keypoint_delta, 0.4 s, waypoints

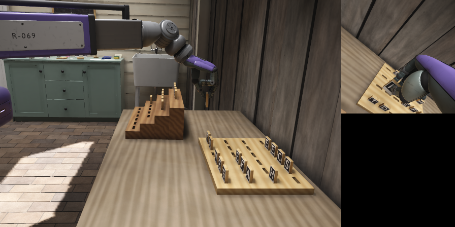R 123 196 893, 15 99 -2, 99 -15 5, 3, tips 15 40 122, 21 60 122, 3 57 124, -9 31 78, -18 32 70. Base. Camera 382, 1 29 96, 100 -3 0

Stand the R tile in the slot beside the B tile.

R400476625527495491518493491t499511496i500496499m501493497r500500499l500500501 B500500500
